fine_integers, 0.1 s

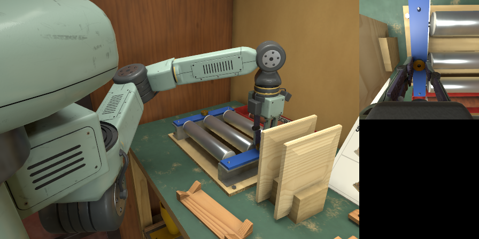R 717 -65 95, 0 0 -100, 36 93 0, 28. Base. Camera 104 -343 477, 65 64 -42, 68 -73 -6
71725,-6547,9496,-5719,-30856,10,2789,0,0,0

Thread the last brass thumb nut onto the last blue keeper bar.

71715,-6552,9404,-13419,-28368,-2,87,5,1,0
